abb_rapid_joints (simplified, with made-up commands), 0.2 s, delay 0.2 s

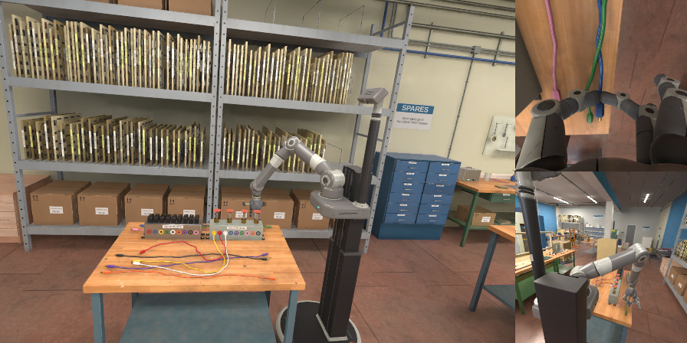R joints 66 62 31 101 132 -43 -71, 450 -357 47, -5 -4 -100, -6 -100 4, 0, tips 0 -13 158, 30 98 175, 0 8 161, -30 99 174. Torso joints 978. Base. Camera 830 1588 925, -18 -95 -24, -98 16 8
MoveAbsJ [65.6,61.8,31.3,101.3,131.8,-42.7,-71.2], v10, fine, tool0;
g_MoveTo 0.0;
Set_thumb [0.0,-12.9,158.1];
Set_index [30.3,98.2,174.7];
Set_middle [0.0,7.8,161.5];
Set_ring [-30.3,98.5,174.2];
Set_torso [978.4];
Set_base [0.0,0.0,0.0];

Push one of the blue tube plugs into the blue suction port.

MoveAbsJ [66.2,59.2,32.3,103.0,133.0,-43.8,-71.1], v150, fine, tool0;
Set_thumb [0.0,2.1,148.1];
Set_index [30.3,94.2,176.7];
Set_middle [0.0,-17.2,143.4];
Set_ring [-30.3,94.5,176.2];
